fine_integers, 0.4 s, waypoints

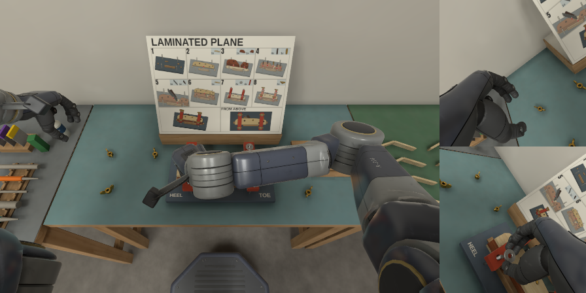R 343 84 146, 0 0 -100, 87 50 0, 17, tips 15 30 124, 23 63 125, 7 62 125, -10 43 56, -22 41 51. L 430 378 242, 0 0 -100, -100 1 0, 43, tips 15 -18 125, 24 -75 126, 6 -76 125, -10 -40 66, -21 -39 59. Base. Head 0 57. Camera 103 2 666, 54 0 -84, 0 -100 0
34308,8430,14610,15675,27202,19,1684,1503,3044,12409,2327,6263,12476,679,6194,12519,-1010,4269,5589,-2166,4139,5105,43018,37830,24221,22146,-22273,41,4264,1476,-1781,12468,2381,-7537,12550,645,-7554,12532,-1005,-4030,6577,-2142,-3865,5907,0,0,0,16,9993

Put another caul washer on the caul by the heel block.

34165,8738,13698,15682,27195,11,180,1603,3894,12209,2226,5763,12376,579,5844,12419,-1043,4216,5631,-2093,4054,5186,43015,37845,24220,22150,-22280,31,4270,1488,-1805,12471,2377,-7475,12547,638,-7489,12525,-1007,-4029,6578,-2095,-3872,5847,6,-2,0,15,9988
